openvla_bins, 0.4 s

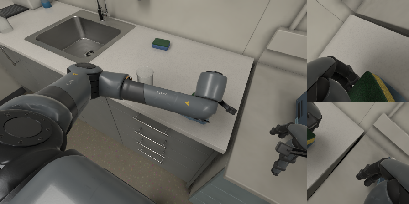R 332 129 426, 1 62 79, 47 -70 54, 96, tips 17 -11 123, 29 104 124, 6 105 125, -13 41 67. L 194 0 644, -17 52 83, -56 64 -52, 46, tips 16 -14 124, 26 -76 125, 6 -76 125, -13 -41 61. Camera 556, 0 -62 -79

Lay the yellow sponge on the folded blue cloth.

128 128 128 128 128 128 254 128 128 128 128 128 128 128 128 128 128 128 128 129 136 137 128 128 128 85 129 129 128 128 128 128 128 128 128 128 128 129
